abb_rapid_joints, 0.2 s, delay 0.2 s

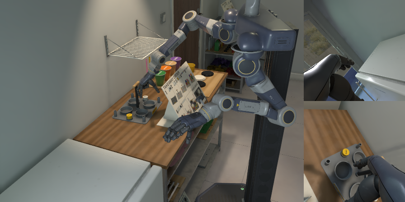R joints 47 90 -126 80 79 -33 38, 540 -267 154, -21 -1 -98, 97 12 -21, 96, tips 15 -11 123, 24 102 126, 6 104 125, -10 40 66, -21 39 59. L joints -8 -32 36 136 3 -43 17, 360 388 286, 43 25 -87, -75 -43 -50, 96, tips 15 12 123, 21 -106 124, 4 -106 125, -13 -107 122, -28 -104 102. Torso joints 725. Base. Camera 348 1377 1009, 9 -87 -48, -100 -8 -5
T_ROB_R: MoveAbsJ [46.5,89.7,-125.6,80.2,78.8,-32.7,38.3], vmax, fine, tool0;
T_ROB_R: g_MoveTo 96.0;
T_ROB_R: Set_thumb [15.1,-10.7,123.5];
T_ROB_R: Set_index [23.6,102.1,125.5];
T_ROB_R: Set_middle [6.4,104.4,125.3];
T_ROB_R: Set_ring [-9.8,40.2,66.0];
T_ROB_R: Set_little [-21.0,39.4,59.2];
T_ROB_L: MoveAbsJ [-8.1,-31.9,36.3,135.5,2.6,-42.5,17.2], vmax, fine, tool0;
T_ROB_L: g_MoveTo 96.0;
T_ROB_L: Set_thumb [15.0,12.0,123.1];
T_ROB_L: Set_index [21.1,-105.7,124.2];
T_ROB_L: Set_middle [4.0,-106.2,125.3];
T_ROB_L: Set_ring [-12.5,-106.9,121.5];
T_ROB_L: Set_little [-28.1,-104.4,102.2];
Set_torso [724.7];
Set_base [0.0,0.0,0.0];

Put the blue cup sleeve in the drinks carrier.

T_ROB_R: MoveAbsJ [64.2,88.9,-121.2,80.9,95.4,-33.6,3.6], vmax, fine, tool0;
T_ROB_R: Set_thumb [15.1,-10.9,123.8];
T_ROB_R: Set_index [23.8,104.1,125.3];
T_ROB_R: Set_middle [6.4,103.9,125.2];
T_ROB_R: Set_ring [-9.9,40.2,65.9];
T_ROB_R: Set_little [-20.8,39.4,59.3];
T_ROB_L: MoveAbsJ [-8.1,-31.8,36.4,135.6,2.6,-42.7,17.0], vmax, fine, tool0;
Set_base [0.0,0.1,0.0];
